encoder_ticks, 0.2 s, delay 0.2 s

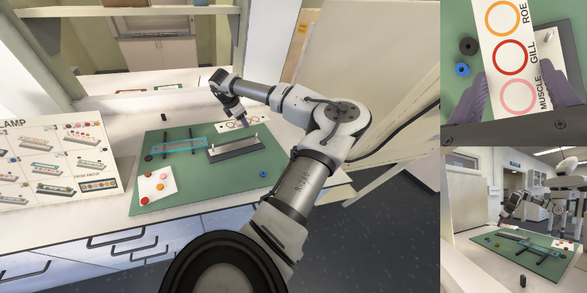R joints 46 111 -93 95 -96 98 114, 809 -74 118, 19 -46 -87, -92 -40 1, 59. Torso joints 624. Base. Head 3 46. Camera 251 3 517, 70 3 -71, 5 -100 0
2569,3311,985,3132,953,3157,3340,59,624,0,0,2048,2079,2566

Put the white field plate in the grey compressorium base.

2585,3308,980,3138,945,3148,3332,50,624,0,0,2048,2081,2566
